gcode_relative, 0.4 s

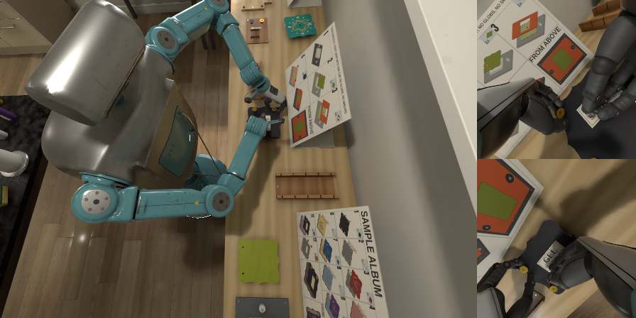R 398 240 881, -5 92 -39, 2 -39 -92, 5, tips 15 37 124, 21 57 125, 4 56 125. L 437 306 863, 0 0 -100, -100 -2 0, 26, tips 15 -26 125, 23 -67 125, 7 -67 126. Base. Camera 439 -230 1718, -12 30 -95, 98 20 -6

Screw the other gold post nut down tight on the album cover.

T1 G91 G1 X0.0 Y0.0 Z0.0 A0.0 B0.0 C0.0 S13.1
T2 G91 G1 X-0.5 Y0.2 Z0.9 A0.0 B0.0 C0.0 S17.6
T2 M100 (thumb) -0.5 -3.1 0.5
T2 M100 (index) 0.0 3.1 1.0
T2 M100 (middle) 0.0 6.0 -0.1
